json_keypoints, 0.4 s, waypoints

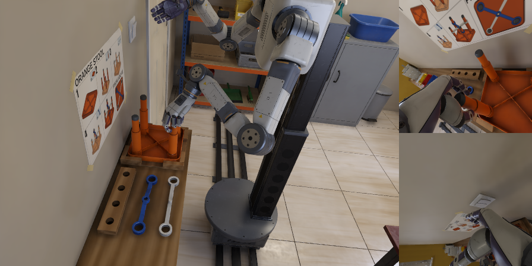R 506 -67 544, -3 99 14, 90 8 -43, 96, tips 15 -12 123, 21 106 124, 4 106 125, -13 107 122, -28 104 102. L 426 222 186, 1 0 -100, -69 -72 0, 34, tips 15 -22 124, 23 -71 125, 6 -71 125, -10 -41 66, -21 -39 59. Base. Camera 347 1073 839, -2 -78 -62, -99 -5 10
{"right": {"points": [509.3, -186.0, 527.2, 454.1, -72.0, 569.0, 558.3, -62.3, 518.9], "thumb": [14.9, -12.0, 123.1], "index": [21.1, 105.6, 124.2], "middle": [3.9, 106.3, 125.3], "ring": [-12.6, 106.7, 121.6], "little": [-28.1, 104.4, 102.2]}, "left": {"points": [425.7, 221.8, 305.6, 407.8, 202.3, 185.5, 445.0, 241.3, 185.7], "thumb": [14.9, -22.3, 124.3], "index": [23.5, -71.0, 125.3], "middle": [5.8, -71.3, 125.2], "ring": [-9.9, -40.5, 66.0], "little": [-21.5, -39.4, 59.3]}, "base": [0.0, 0.0, 0.000]}

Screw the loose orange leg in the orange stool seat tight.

{"right": {"points": [508.8, -184.8, 527.4, 453.6, -70.8, 569.0, 557.8, -61.1, 519.0]}, "left": {"points": [426.1, 223.0, 305.2, 410.1, 207.1, 185.3, 440.8, 238.7, 185.1], "thumb": [14.9, -27.3, 124.3], "index": [23.5, -66.0, 125.3], "middle": [6.8, -66.3, 125.2], "ring": [-9.9, -40.5, 66.1], "little": [-21.3, -39.4, 59.3]}}
